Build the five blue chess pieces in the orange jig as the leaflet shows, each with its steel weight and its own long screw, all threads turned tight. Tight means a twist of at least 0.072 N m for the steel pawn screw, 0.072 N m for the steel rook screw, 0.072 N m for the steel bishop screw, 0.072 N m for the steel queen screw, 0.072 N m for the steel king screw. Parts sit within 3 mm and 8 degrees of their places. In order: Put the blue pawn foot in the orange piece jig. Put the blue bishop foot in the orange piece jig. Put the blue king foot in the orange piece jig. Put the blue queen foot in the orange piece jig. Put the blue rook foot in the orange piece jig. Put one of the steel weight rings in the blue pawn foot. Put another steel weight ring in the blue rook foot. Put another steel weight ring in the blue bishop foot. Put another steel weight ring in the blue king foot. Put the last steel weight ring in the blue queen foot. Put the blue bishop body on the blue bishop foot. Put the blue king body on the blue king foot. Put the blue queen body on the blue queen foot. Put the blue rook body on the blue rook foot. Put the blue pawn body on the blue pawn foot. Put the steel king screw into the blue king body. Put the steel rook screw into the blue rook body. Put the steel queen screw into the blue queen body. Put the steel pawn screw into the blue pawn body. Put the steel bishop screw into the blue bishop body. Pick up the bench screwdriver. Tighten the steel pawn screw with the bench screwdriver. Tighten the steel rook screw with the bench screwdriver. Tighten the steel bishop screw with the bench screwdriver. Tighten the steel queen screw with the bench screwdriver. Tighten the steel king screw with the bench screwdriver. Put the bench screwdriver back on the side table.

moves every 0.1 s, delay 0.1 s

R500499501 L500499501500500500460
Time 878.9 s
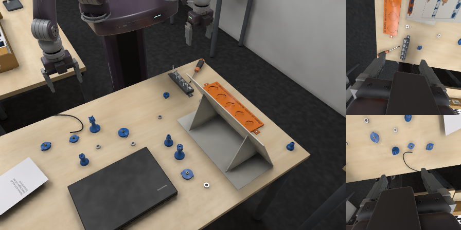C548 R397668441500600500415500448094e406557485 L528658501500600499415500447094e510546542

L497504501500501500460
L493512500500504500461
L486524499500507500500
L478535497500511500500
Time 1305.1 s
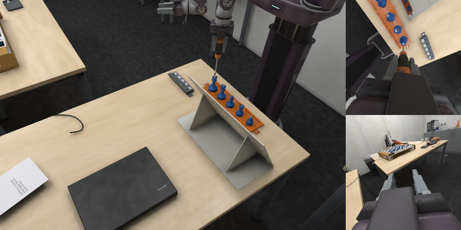C548 R480670601401509511511500599050e530597595 L550672503500600500400500494030e583553506

L501499500499440500500
L501499500500444501500
L502499500500465501500
L502499499500486500500
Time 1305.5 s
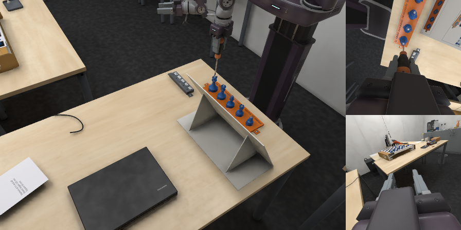C548 R480670601401509511511500599050e530597595 L550672503500600500437500423030e583553506

hold
hold
L502504500
L502507500500504500500
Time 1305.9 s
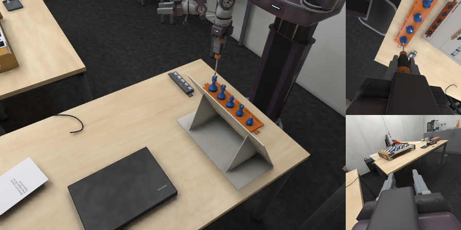C548 R480670601401509511511500599050e530597595 L550672503500600500440500420030e583553506

L502506500500525500500
L501501499500547501500
L502500499500559501500
L502500498501562500500
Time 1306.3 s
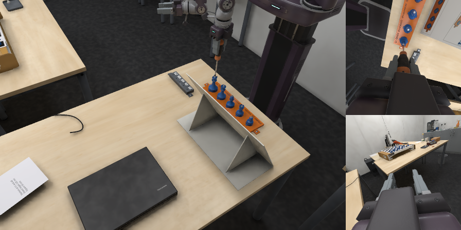C548 R480670601401509511511500599050e530597595 L551674503500600500411500454031e582554506

L501500499501562500500
L501500499500561500500
L501500499500561500500
L501500500500562500500
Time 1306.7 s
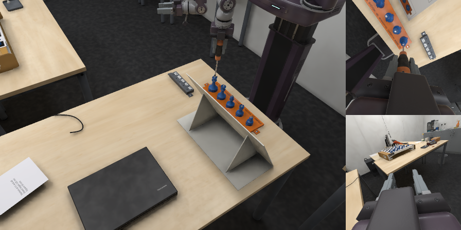C548 R480670601401509511511500599050e530597595 L551674503500600500408500540031e582554505

L502500500500562500500
L502500499500563500500
L502500499500562500500
L501500499500562500500
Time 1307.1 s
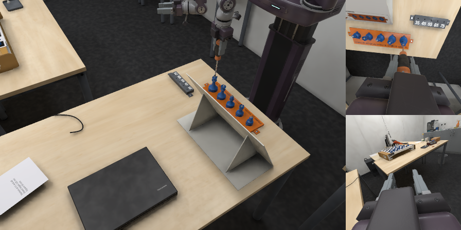C548 R480670601401509511511500599050e530597595 L551674503500600501475499597031e582554505

L501500499500561500500
L501500499500562500500
L501500500500562500500
L501500500500562501500
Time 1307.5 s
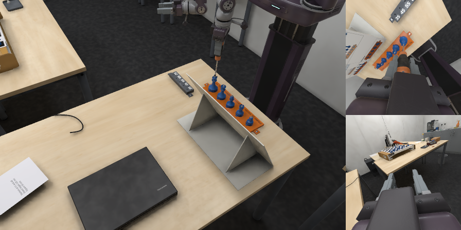C548 R480670601401509511511500599050e530597595 L551674503501600501560499580031e582554505

L501500500500562501500
L501500499500562500500
L501500499500562500500
L501500499501562500500
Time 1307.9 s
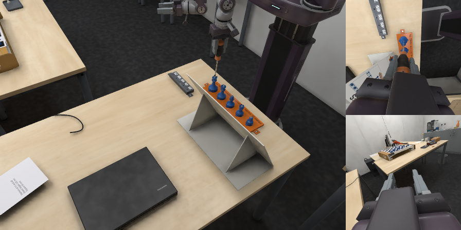C548 R480670601401509511511500599050e530597595 L551674503501600500600499503031e582554505

L502500500501562500500
L502499500500556501500
L502495500500531501500
L501491499500500500500
